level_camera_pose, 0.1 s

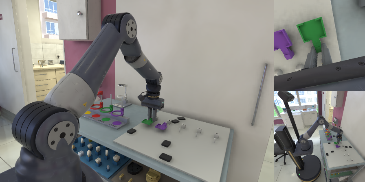R 95 352 810, 2 100 2, -84 0 55, 13. Base. Camera 383, 1 24 97, 100 -4 0
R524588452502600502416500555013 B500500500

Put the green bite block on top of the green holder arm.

R524582452502600503416500555000
